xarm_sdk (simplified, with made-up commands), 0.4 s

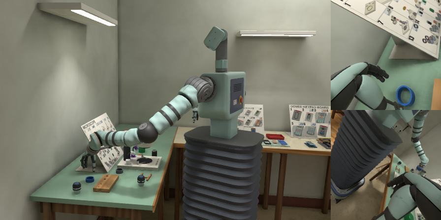R 305 -356 221, 0 0 -100, -17 99 0, 59, tips 12 -10 103, 12 88 104, 5 37 62. L 540 429 75, 0 -1 -100, -99 12 0, 59, tips 13 -3 105, 20 -75 106, 5 -76 105. Base. Camera -495 1409 631, 50 -85 -17, -86 -51 2
right.set_servo_cartesian([304.7, -356.4, 220.9, -179.7, -0.1, -170.3])
right.set_gripper_position(626)
right.move_thumb(12.2, -9.5, 103.2)
right.move_index(12.5, 87.7, 104.2)
right.move_middle(5.4, 37.1, 62.4)
left.set_servo_cartesian([540.4, 428.7, 74.7, -180.0, -0.3, -96.9])
left.set_gripper_position(626)
left.move_thumb(12.6, -3.4, 104.8)
left.move_index(20.0, -74.9, 105.7)
left.move_middle(5.5, -75.7, 105.2)
base.move(0.0, 0.0, 0.0)

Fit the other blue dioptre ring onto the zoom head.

right.set_servo_cartesian([304.5, -356.2, 221.0, -179.7, -0.1, -170.3])
right.set_gripper_position(627)
right.move_thumb(12.3, -9.6, 103.2)
right.move_index(12.4, 88.5, 103.8)
right.move_middle(5.5, 37.8, 63.2)
left.set_servo_cartesian([540.1, 427.3, 66.0, -180.0, -0.2, -95.1])
left.set_gripper_position(629)
left.move_thumb(12.6, -3.7, 104.8)
left.move_index(20.0, -75.1, 105.7)
left.move_middle(5.4, -75.6, 105.2)
